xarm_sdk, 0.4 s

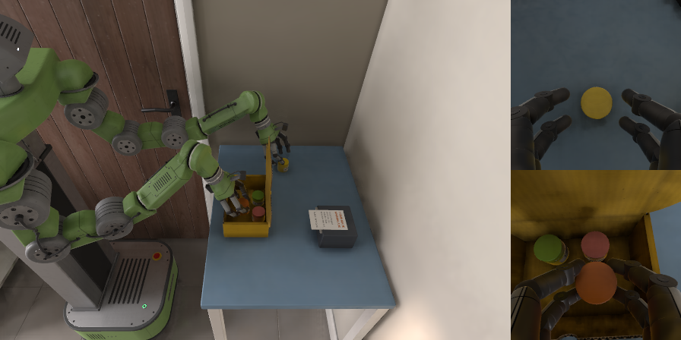R 603 -40 77, 51 -2 -86, -3 -100 0, 23, tips 19 -19 146, 18 20 146, -18 23 146, -18 -22 146. L 752 217 65, 48 -20 -86, -39 -92 0, 59, tips 19 37 147, 18 -38 147, -18 -37 147, -18 37 147. Base. Camera 626 -654 852, 2 71 -70, 100 -1 2
right.set_servo_cartesian([603.1, -40.2, 77.2, -180.0, -30.8, -1.9])
right.set_gripper_position(156)
right.move_thumb(18.7, -18.9, 146.1)
right.move_index(18.4, 20.2, 145.9)
right.move_middle(-18.4, 23.2, 146.4)
right.move_ring(-18.4, -22.3, 146.2)
left.set_servo_cartesian([752.2, 216.6, 65.2, 179.9, -31.1, -22.6])
left.set_gripper_position(395)
left.move_thumb(18.8, 36.7, 146.7)
left.move_index(18.4, -37.9, 146.6)
left.move_middle(-18.4, -37.3, 147.1)
left.move_ring(-18.4, 37.0, 146.8)
base.move(0.0, 0.0, 0.0)

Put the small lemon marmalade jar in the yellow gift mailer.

right.set_servo_cartesian([606.0, -40.6, 38.7, -179.9, -31.0, -1.9])
right.set_gripper_position(57)
right.move_thumb(18.5, -3.4, 140.0)
right.move_index(20.4, -0.7, 137.0)
right.move_middle(-16.4, -3.8, 135.5)
right.move_ring(-16.4, 3.7, 134.4)
left.set_servo_cartesian([760.4, 212.8, 37.2, 179.9, -31.1, -22.6])
left.set_gripper_position(291)
left.move_thumb(18.8, 28.4, 146.8)
left.move_index(18.4, -29.9, 146.7)
left.move_middle(-18.4, -28.4, 147.1)
left.move_ring(-18.4, 29.0, 146.9)
base.move(0.0, -0.1, 0.0)
